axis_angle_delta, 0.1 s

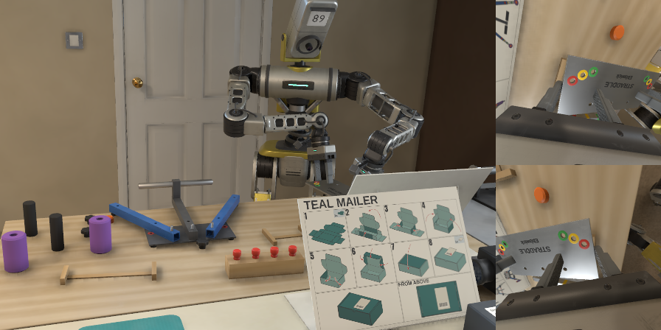R 321 116 94, 27 16 -95, -79 -53 -31, 60. L 490 225 98, -27 -18 -94, -78 -53 33, 60. Base. Camera 2132 48 670, -95 -11 -28, -12 99 4

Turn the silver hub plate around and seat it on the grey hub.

right position: -1.2 4.0 -1.8; rotation: 0.19 -0.14 -0.97 6.7; gripper: 5.8
left position: -1.2 1.4 -2.3; rotation: -0.10 0.19 -0.98 6.7; gripper: 5.7
base: 0.0 0.0 0.0
